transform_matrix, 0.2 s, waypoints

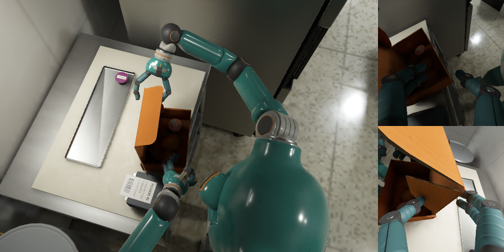R 469 -258 201, 10 78 -62, 94 12 31, 60, tips 0 -40 145, 12 38 147, -12 38 147. L 280 -84 129, 5 -74 -67, -92 23 -33, 56, tips 0 37 145, 12 -36 146, -12 -36 147. Base. Camera 173 194 1186, 12 -37 -92, -95 -32 1
right matrix: -0.315 0.944 0.102 0.469 0.613 0.120 0.781 -0.258 0.724 0.308 -0.617 0.201; gripper: 0.060; thumb: 0.000 -0.040 0.145; index: 0.012 0.038 0.147; middle: -0.012 0.038 0.147
left matrix: -0.399 -0.916 0.048 0.280 -0.626 0.234 -0.744 -0.084 0.670 -0.327 -0.666 0.129; gripper: 0.056; thumb: 0.000 0.037 0.145; index: 0.012 -0.036 0.146; middle: -0.012 -0.036 0.147
base: 0.000 0.000 0.000

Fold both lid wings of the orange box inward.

right matrix: -0.309 0.945 0.109 0.470 0.616 0.112 0.780 -0.261 0.724 0.308 -0.617 0.201
left matrix: -0.409 -0.908 0.095 0.292 -0.646 0.215 -0.733 -0.113 0.645 -0.361 -0.674 0.110; thumb: 0.000 0.038 0.145; index: 0.012 -0.035 0.146; middle: -0.012 -0.035 0.146
